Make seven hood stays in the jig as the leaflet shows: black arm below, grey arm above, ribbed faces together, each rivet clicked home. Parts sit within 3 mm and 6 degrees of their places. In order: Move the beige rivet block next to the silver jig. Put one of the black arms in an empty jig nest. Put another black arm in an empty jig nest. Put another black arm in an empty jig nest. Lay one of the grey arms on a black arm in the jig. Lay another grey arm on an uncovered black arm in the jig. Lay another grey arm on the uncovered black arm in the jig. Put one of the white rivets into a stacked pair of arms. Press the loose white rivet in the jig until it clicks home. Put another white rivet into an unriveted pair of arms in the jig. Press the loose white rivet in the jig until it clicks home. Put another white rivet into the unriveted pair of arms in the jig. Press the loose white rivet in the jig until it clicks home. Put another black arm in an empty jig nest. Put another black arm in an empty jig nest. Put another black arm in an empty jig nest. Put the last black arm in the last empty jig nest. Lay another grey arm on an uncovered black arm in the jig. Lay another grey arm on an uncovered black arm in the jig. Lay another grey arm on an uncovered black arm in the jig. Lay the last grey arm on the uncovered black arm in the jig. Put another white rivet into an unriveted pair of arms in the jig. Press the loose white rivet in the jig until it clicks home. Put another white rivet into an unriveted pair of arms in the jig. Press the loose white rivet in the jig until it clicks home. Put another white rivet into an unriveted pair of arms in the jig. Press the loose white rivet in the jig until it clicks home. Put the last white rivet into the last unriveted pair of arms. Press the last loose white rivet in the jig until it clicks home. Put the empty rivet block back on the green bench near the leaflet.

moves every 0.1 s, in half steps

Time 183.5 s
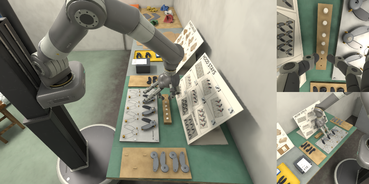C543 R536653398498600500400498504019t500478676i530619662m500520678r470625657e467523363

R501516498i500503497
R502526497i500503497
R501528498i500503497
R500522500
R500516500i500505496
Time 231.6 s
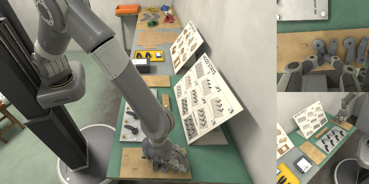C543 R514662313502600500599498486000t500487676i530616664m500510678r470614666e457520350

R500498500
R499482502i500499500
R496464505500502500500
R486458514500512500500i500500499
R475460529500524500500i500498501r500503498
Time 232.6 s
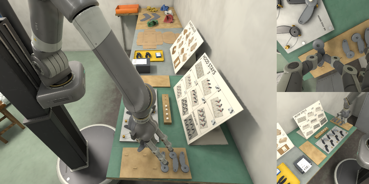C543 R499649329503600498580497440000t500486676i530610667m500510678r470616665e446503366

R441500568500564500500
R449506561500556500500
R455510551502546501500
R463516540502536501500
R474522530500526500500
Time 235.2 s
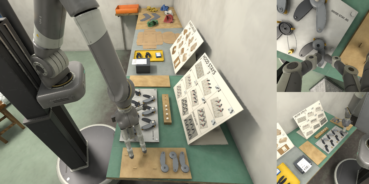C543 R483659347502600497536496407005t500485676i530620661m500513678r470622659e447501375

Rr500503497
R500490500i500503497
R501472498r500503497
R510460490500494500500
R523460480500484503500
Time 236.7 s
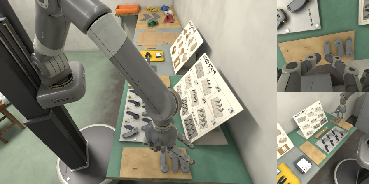C543 R517647318501600500597499476008t500483676i530624657m500514678r470622659e453512357

R527518476498480499500
R518522486498490499500
R511518493498494499500
hold
hold
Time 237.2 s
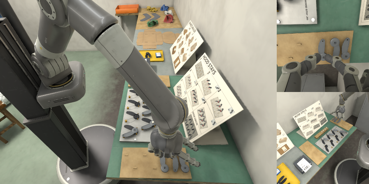C543 R522652315502600500599498487008t500483676i530624657m500514678r470622659e457517353

R500500500
hold
R500512500
R496530502500502500500
R496540502
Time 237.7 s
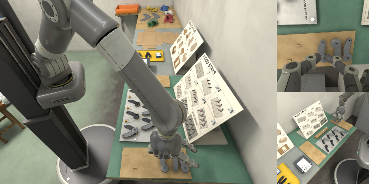C543 R521656315501600500599499486008t500483676i530624657m500514678r470622659e458519353

R499538502
R502528501
R502520501
R500512500
hold
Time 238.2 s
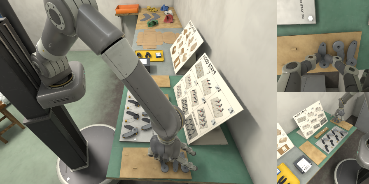C543 R522662315502600499599498486008t500483676i530624657m500514678r470622659e461523351

hold
Rt500504500m500495500r500502498
Rt500505500
Rt500505500m500494500
Rt500505500m500495500
Rt500502499i500499501m500496498
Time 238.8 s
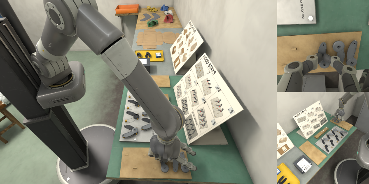C543 R522662315502600499599498486000t500487676i530624657m500510679r470621660e461523351

Rt500502498i500494505m500495497r500500499
Ri500493506r500498502
Ri500492506r500498502
Ri500493506r500499500
Ri500494505r500499500
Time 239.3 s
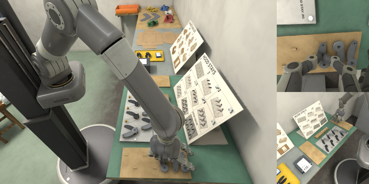C543 R521662315502600499599498486000t500486676i530616664m500510678r470617663e461523351

Rr500499501
R500496500i500501499r500494504
R499478502
R497460508500498500500i500502498r500498501
R489452524500488500500i500499500r500499501
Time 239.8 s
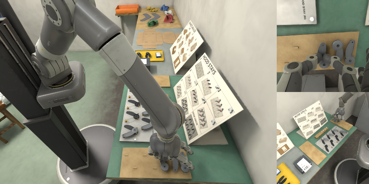C543 R521658315502600499599498487000t500486676i530615665m500510678r470611667e459520352

R481454543500474500500i500497502
R474460559500460500500i500496502
R468466572502448501500
R464472584502438501500
R459478593500430500500
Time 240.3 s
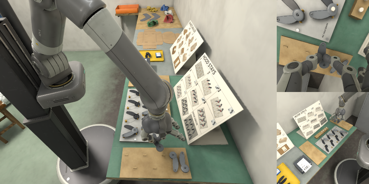C543 R514647333502600500596498528000t500486676i530610668m500510678r470611668e448507360

R457484596500426500500
R457488596502426501500
R457494596502426501500e468476515
R457498596502426501500
R459500597502426501500
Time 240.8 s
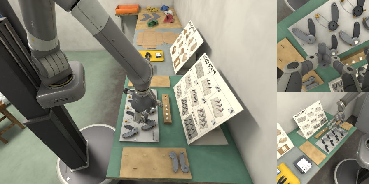C543 R503644357502600502559497581000t500486676i530610668m500510678r470611668e438499366

R460504596502426501500
R458508594502426501500
R459512593502428501500
R463518585502438501500
R470522573502448501500
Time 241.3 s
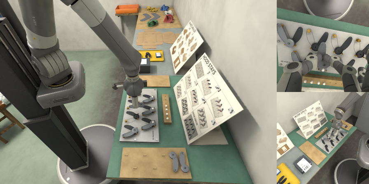C543 R491647383500600502492498600000t500486676i530610667m500510678r470611668e436496372

R475528557503462500500
R481532543503474500500
R487532526502486501500
R496530512
R499518502
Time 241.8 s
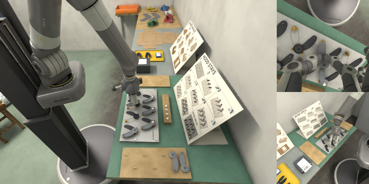C543 R485656395498600503465496594000t500486676i530610667m500510678r470611668e444499374

R500504500
hold
hold
R500502500
R499506502500498500500
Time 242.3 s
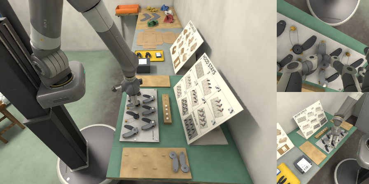C543 R485656395499600503465496594000t500486676i530610667m500510678r470611668e444500374

R499508502
R500508500
R500508500
R500508500
R500508500
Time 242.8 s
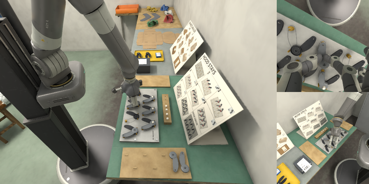C543 R485659396499600503464496593000t500486676i530610667m500510678r470611668e447501374

hold
R500502500
hold
hold
Rr500501499
Rt500502500i500504498m500498499r500504497
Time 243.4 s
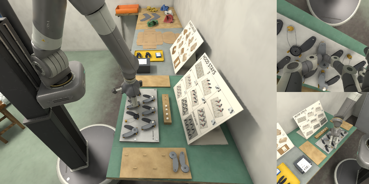C543 R485659396499600503464496593000t500486676i530610667m500510678r470611668e447501374

Rt500499500i500508495m500502500r500510493
Rt500497500i500511492m500505500r500512490
Ri500510492m500505500r500510492
Ri500507494
R500496500
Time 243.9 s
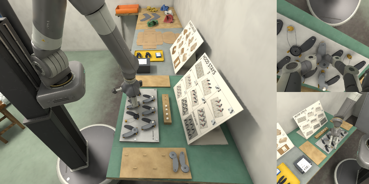C543 R485659396499600503464496593007t500484676i530623658m500514678r470625657e447501374

R501480498
R501464493500502500500
R505454478500512500500
R510452462500524500500
R517458447500536500500
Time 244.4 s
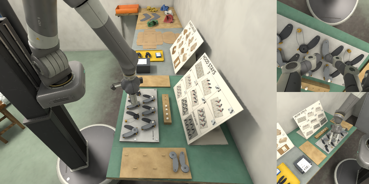C543 R487650391499600503473497596008t500483676i530624657m500515678r470625657e437496373

R521466435500546500500
R529472421500556500500
R536476413500564500500
R539482409499568502500
R542486408499568502500
